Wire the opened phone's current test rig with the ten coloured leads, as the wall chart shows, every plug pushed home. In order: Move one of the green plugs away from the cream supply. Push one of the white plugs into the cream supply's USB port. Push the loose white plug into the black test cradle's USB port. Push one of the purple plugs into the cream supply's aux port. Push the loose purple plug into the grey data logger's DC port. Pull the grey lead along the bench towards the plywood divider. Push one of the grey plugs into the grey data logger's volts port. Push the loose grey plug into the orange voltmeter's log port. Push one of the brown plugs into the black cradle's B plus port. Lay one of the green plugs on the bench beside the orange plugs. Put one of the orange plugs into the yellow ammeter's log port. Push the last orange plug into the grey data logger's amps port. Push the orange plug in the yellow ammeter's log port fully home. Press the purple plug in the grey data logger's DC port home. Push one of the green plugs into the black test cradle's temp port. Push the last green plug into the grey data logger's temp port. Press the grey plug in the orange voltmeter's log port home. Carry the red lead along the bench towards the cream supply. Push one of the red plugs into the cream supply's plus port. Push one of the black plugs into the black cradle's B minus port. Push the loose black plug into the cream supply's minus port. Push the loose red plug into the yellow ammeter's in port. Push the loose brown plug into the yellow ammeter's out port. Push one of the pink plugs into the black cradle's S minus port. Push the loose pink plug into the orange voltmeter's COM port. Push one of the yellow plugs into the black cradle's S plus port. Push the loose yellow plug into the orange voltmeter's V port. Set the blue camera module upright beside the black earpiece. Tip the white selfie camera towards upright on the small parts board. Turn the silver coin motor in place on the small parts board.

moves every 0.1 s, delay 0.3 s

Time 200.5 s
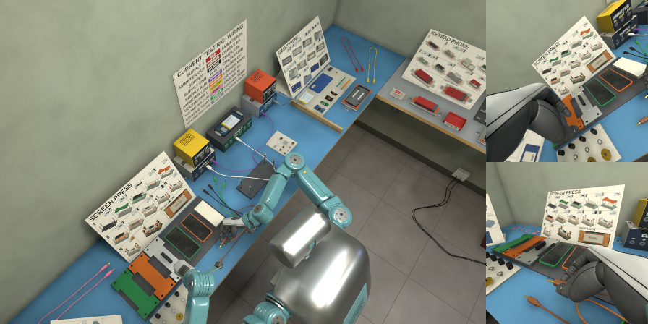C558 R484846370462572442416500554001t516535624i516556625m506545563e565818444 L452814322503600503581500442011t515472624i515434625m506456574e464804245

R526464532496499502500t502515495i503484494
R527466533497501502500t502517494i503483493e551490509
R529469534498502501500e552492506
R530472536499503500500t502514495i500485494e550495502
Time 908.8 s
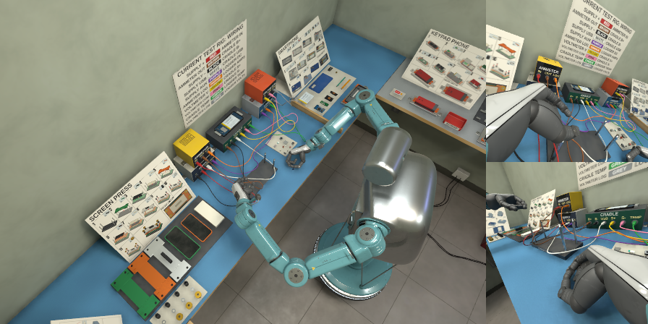C558 R568867465476562425405500530000t518540606i519551608m507543571e660815531 L510827425551547572581500442011t515472625i515434625m506457574e553828325

R500494499512501496500
R500495499513502496500
R500495499514502495500i500501500
R500494499515502495500
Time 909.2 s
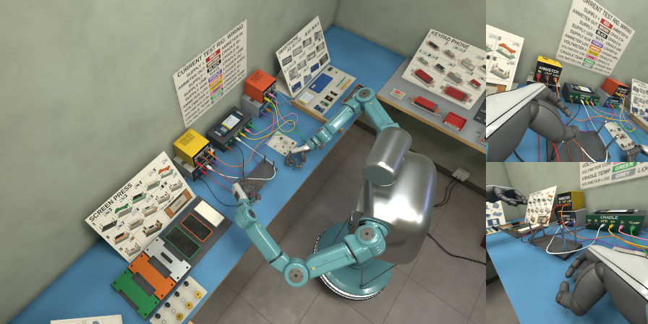C558 R568865465478572434405500531007t518531607i518563608m506543574e657810531 L510827425551547572581500442011t515472625i515434625m506457574e553828325

R500494499515502494500
R500495499516502494500
R500497499517502494500e474482492
R500498498517502493500
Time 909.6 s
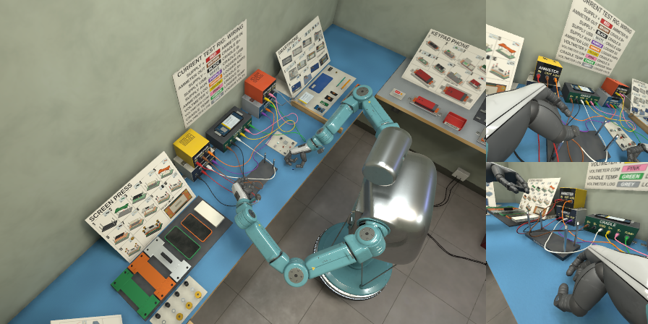C558 R568863465482585451406500534009t518529607i518564608m506543574e650806530 L510828425551547572581500442011t515472625i515434625m506457574e553828325

R500499498516502493500
R500500499516502493500
R499499500516502494500
R499499499515501494500
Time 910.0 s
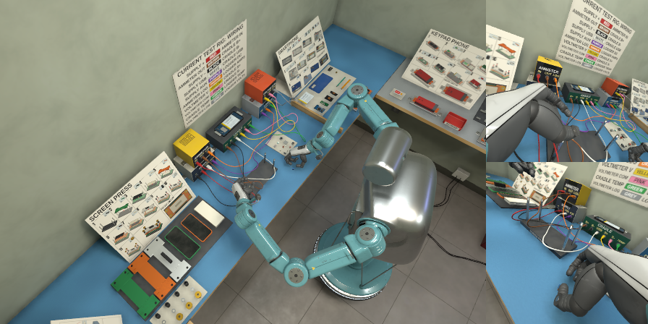C558 R568862466489596473407500537010t518529607i518564608m506543574e639799526 L510827425551547572581500442011t515472625i515434625m506457574e553828326

R500499499514501494500
R500500499514502494500
R500500499513502494500
R500500498511502495500
